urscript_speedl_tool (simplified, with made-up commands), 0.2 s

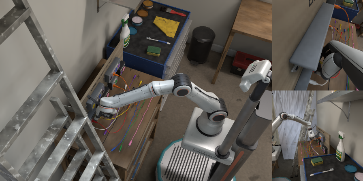R -160 1663 1067, -45 88 -14, 40 35 85, 0, tips 21 57 154, 26 82 157, 9 64 89, -14 61 79, -31 60 72. Base. Camera 1737, 4 79 61, 100 -5 0

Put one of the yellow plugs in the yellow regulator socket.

speedl(in_tool([-0.013, 0.000, 0.000, 0.00, 0.00, 0.00]), a=5)
rq_move(255)
set_thumb([-0.016, -0.060, 0.049])
set_index([-0.012, 0.063, 0.047])
set_middle([0.000, 0.000, 0.000])
set_ring([0.000, 0.000, 0.000])
set_little([0.000, 0.000, 0.000])
set_base([0.000, 0.000, 0.00])
